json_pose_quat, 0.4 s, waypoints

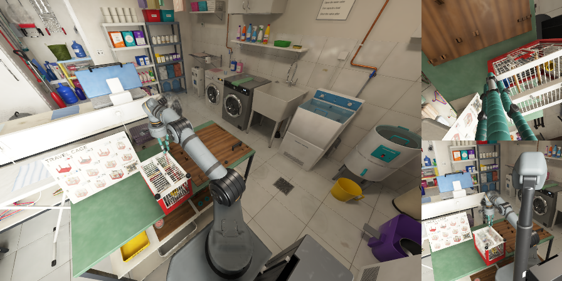R 683 -48 211, 0 0 -100, -92 -39 0, 23. Base. Camera 6 116 847, 59 -47 -66, -62 -78 0
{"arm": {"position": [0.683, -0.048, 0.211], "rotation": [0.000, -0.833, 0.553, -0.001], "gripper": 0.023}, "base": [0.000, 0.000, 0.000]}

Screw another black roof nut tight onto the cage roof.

{"arm": {"position": [0.683, -0.049, 0.212], "rotation": [0.000, -0.506, 0.863, -0.001], "gripper": 0.000}}
